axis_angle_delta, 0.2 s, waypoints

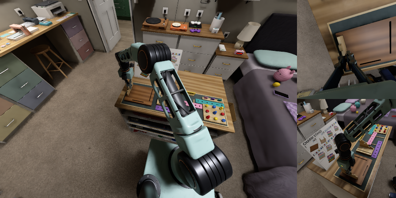R 498 440 89, 0 0 -100, 0 -100 0, 5. Base. Camera -11 152 731, 54 13 -83, 23 -97 0

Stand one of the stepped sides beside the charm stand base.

position: 0.1 0.0 -0.4; gripper: 0.0
base: 0.0 0.0 0.0
